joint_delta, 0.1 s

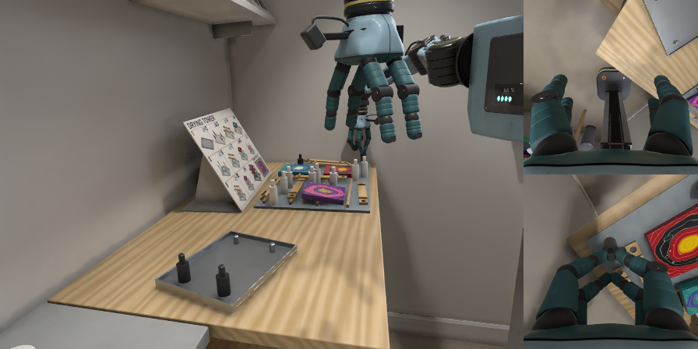R joints 76 130 -111 62 115 -67 -99, -33 -747 77, 0 0 -100, 91 41 0, 6, tips 18 -10 130, 19 12 130, -19 6 129, -19 -5 128. L joints 107 17 -88 76 -76 101 -29, 497 40 303, 0 0 -100, 0 -100 0, 112, tips 19 66 131, 19 -66 131, -19 -66 131, -19 66 131. Torso joints 711. Base. Camera 789 445 372, -31 -91 -26, -94 34 -6

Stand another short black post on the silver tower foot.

R414540606639485484607494t500512495i500482492m500488494r500512493 L500500500499500500499500 B500500500
